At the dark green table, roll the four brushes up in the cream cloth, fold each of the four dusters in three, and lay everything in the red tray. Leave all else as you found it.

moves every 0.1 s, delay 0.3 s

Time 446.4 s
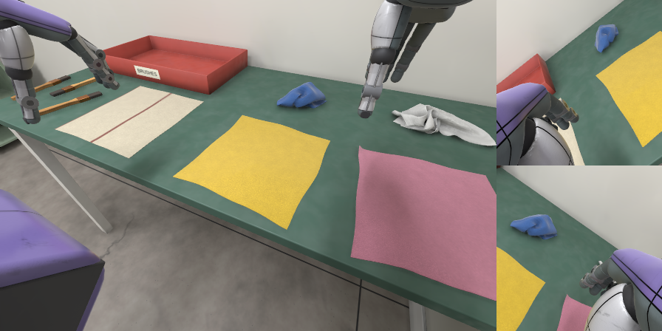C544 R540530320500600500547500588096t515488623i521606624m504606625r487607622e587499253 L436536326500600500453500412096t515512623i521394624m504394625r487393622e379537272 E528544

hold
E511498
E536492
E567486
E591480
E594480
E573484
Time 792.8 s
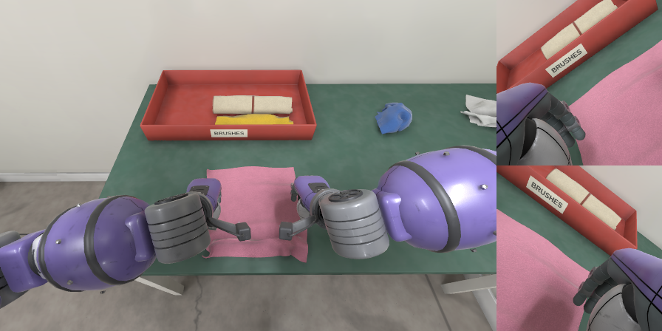C554 R528615304500600501498499600047t515516624i521578625m504577625r488578622e601543283 L480615302500600500503500400046t515484625i521423625m504422625r487422622e408582265 E500554

R499507498t500511500i500489500m500490500r500490500 L500507498i500511500m500511500r500511500
R499511497t501510499i500495499m500498499r500494500 L501511497t500494500i500507500m500507500r500505500
R500513496t500501500i500499500m500499500r500499500 L501513497t500495500i500505500m500505500r500505500
R500514496t500502500i500497500m500497500r500498500 L500513497i500501500m500501500
R499515496499499499500t501510498i500493499m500495499r500497500e496506502 L500514497t501487497i500507499m500504499
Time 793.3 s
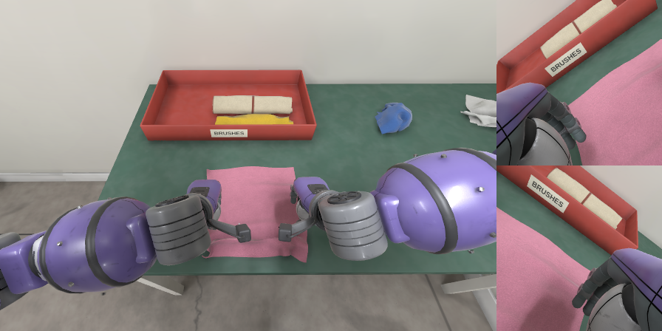C554 R528616303500600501498499600036t515521624i521572626m504572625r488572622e601544283 L480616302500600500503500400036t515479625i521428625m504427625r487428622e408582264 E500554

R499514497t500501500i500499500m500499500r500498500e495505503 L500514497t500497499i500502500m500501500
R499514498t500504499i500498500m500499500r500499500e496507501 L500515497t501490497i500506498m500504499
R500515498t501514496i500492498m500495499e498508499 L500515498t499505501i500497500m499500500
R500515498t500501500i500499500m500499500e497507500 L500514499i500497501
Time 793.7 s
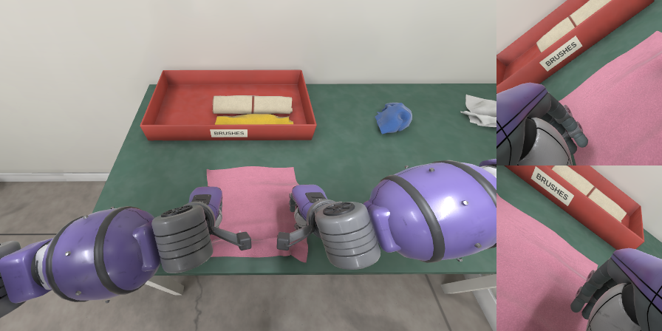C554 R528622302500600500497500600025t516528624i521567625m504568625r488568622e600548283 L480621301500600500503500400023t515471624i521434625m504433625r487433622e407584261 E500554

R500514499t499493502i500503501 L500514499m500498501
R500512499 L500512499t500503501
R500508500 L500508500
R500506499i500501500 L501506500
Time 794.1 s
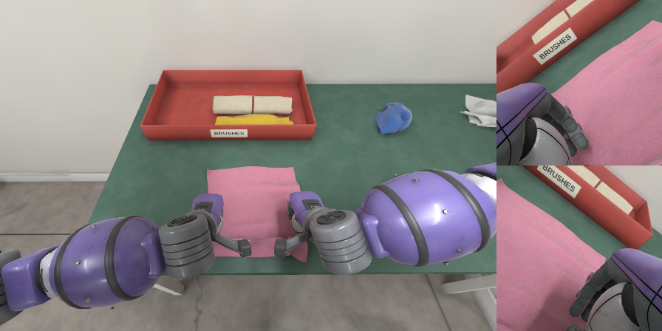C554 R528629301501600500497500600015t516535622i521563624m504566624r488567622e598552284 L480629300500600500503500400023t515471624i521434625m504434625r487433622e407585259 E500554

hold
hold
hold
hold
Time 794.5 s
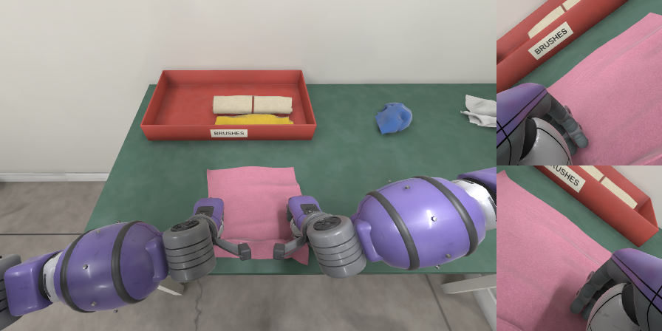C554 R528632300501600500497500600025t515527624i521566625m504567625r488567622e597553283 L480632300500600500503500400025t515473624i521433625m504433625r487433622e407585258 E500554

hold
R501502501 L499501500
R500503501 L499503500
R500503500 L500504500
R500503499 L501503500
R500503499 L501503500
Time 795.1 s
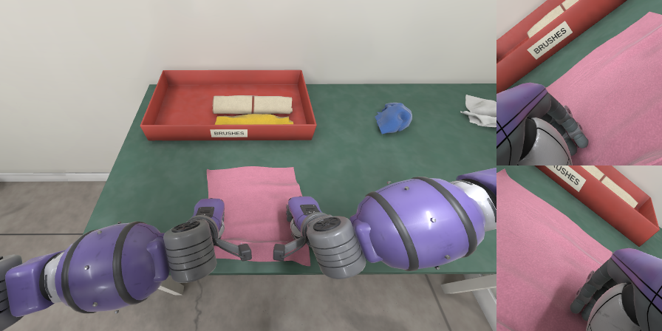C554 R528632301501600500497500600025t515527624i521567625m504567625r488567622e597553283 L480632299500600500503500400025t515473624i521433625m504433625r487433622e407586258 E500554

R500503500 L500504500
R500504500 L500504499500500500500
hold
Li501499500
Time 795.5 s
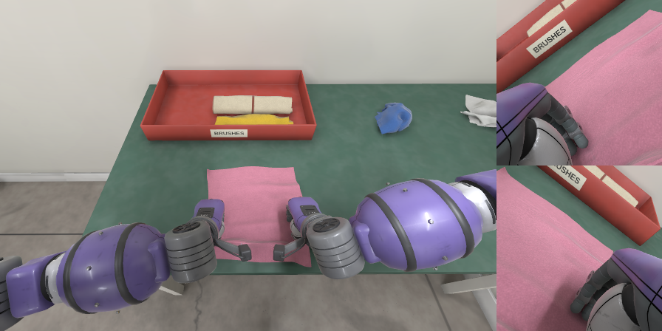C554 R528633301501600500497500600025t515527624i521567625m504567625r488567622e597554283 L481633300500600500503500400025t515473624i521434625m504433625r487433622e407586257 E500554

Rt501501500
Rt501503500i500498500m500498500r500497500 Lt501497500i500502500m500503500r500504500
R500503499t501505500i500496500m500496500r500495500 L500503500t501495500i500504500m500505500r500506500
Rr500495500 Li500504500m500505500r500506500
R500502500t500505500i500496500m500496500r500495500 L499502501t500495500i500505500m500505500r500506500
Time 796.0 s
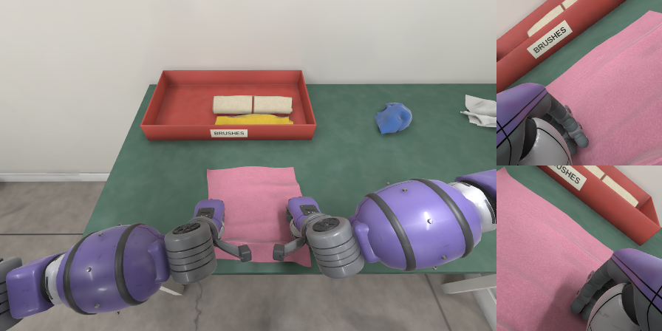C554 R528633301501600500497500600025t514527624i521566625m504567625r488567622e597554283 L481633300500600501503501400024t514473624i521434625m504434625r487434622e407586257 E500554

Rt500504500i500496500m500496500r500495500 Lt500495500i500504500m500505500r500506500
Rt500504500i500496500m500496500r500495500 Lt500495500i500505500m500505500r500506500
R501503500t500505500i500495500m500496500r500495500 L500503500t500494500i500505500m500505500r500506500
Rt500505500i500495500m500496501r500495500 Lt500494500i500505500m500505500r500506499
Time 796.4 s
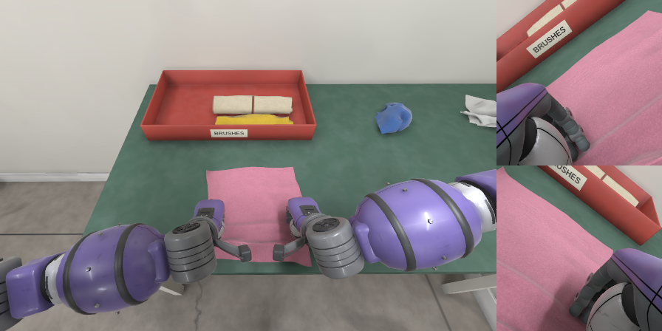C554 R528633301501600500497500600016t515531624i521562625m504562625r488561622e597554283 L480633300500600500503500400015t515469625i521439625m504440625r487441622e407586257 E500554

Rt500506500i500495500m500496501r500495500 Lt501493499i500505500m500505500r500506499
Rt500506500i500495500m500495500r500495500 L499502501t501492499i500505500m500505500r500505500
Rt500506500i500495500m500494500r500494500 Lt501492500i500505500m500505500
Rt500507500i500494500m500494500r500495500 L499503501i500506499m500505499
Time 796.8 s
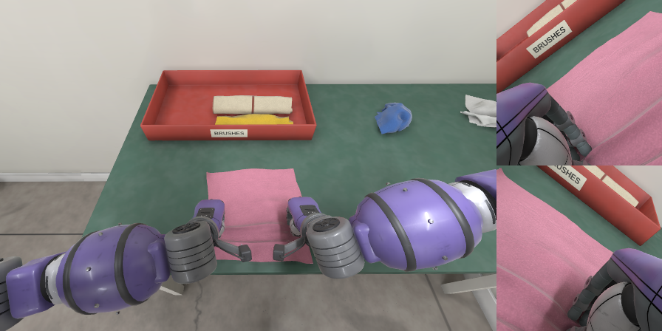C554 R528633301501600500497500600005t515536625i521556625m504556626r488554622e597554283 L481633299500600500503500400003t514464625i521446625m504447625r487450621e407586257 E500554

R501503500t501503499i500493499m500494500 Lt500494498i500503499m500502499
R501503500t501512496i500493497m500496498 Lt502479492i498512495m500506497
Rt503528489i498484494m500492495 L500503500t504465483i497520491m501511494
Rt505541480i497478489m501489493 Lt506456476i497525488m501513493
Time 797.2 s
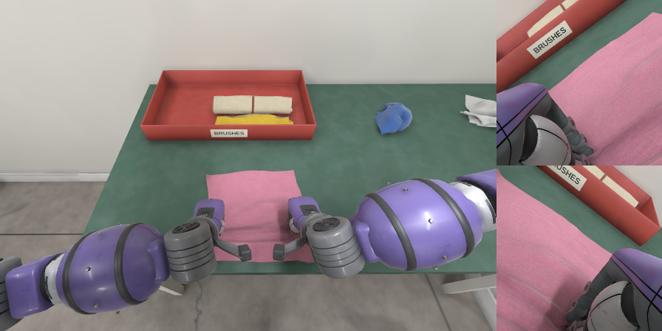C554 R528633301500600500497500600000t514538626i521553626m504552627r487548622e597554283 L481633300500600500503500400000t515462626i522448626m504450626r487453622e407586257 E500554

Rt506544476i498474487m501487492
Lm500513493
hold
Rm496487493
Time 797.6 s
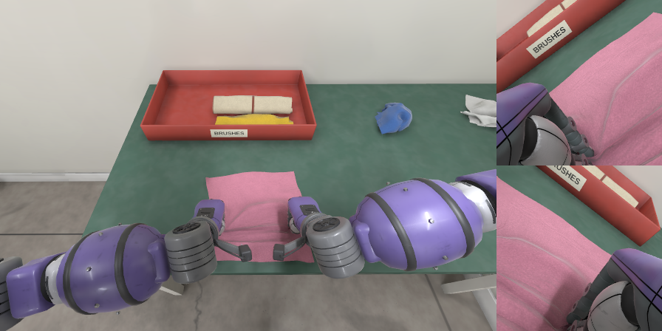C554 R528633301501600500497500600000t515539626i521553626m506551626r488547622e597554283 L481633300500600500503500400000t515461625i522449626m506450626r487453622e407586257 E500554

hold
L498503500
hold
hold
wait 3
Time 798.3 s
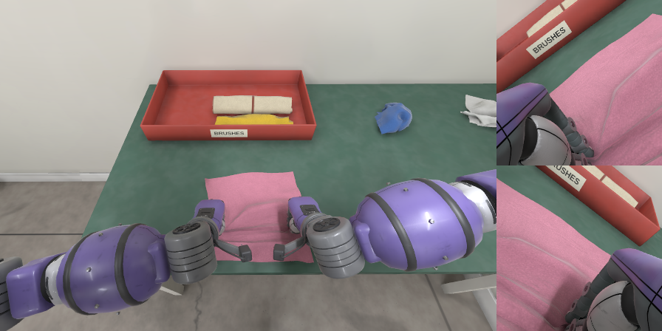C554 R528633301500600500497500600000t516539626i521552626m509551626r488547622e597554283 L481633299500600500503500400000t514460625i522449626m504450626r487453622e407586257 E500554

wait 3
R500498500499500500500 L498498501
R500492501 L498493503499500500500
R500484505498500500500 L499485506498500500500
R500480508497500500500 L499481508497500500500
R500480512496500500500t505543476 L499480511496500500500
R500482516495500500500e501480506 L499482514495500500500
R500484518494500500500e500478508 L499484517493500500500
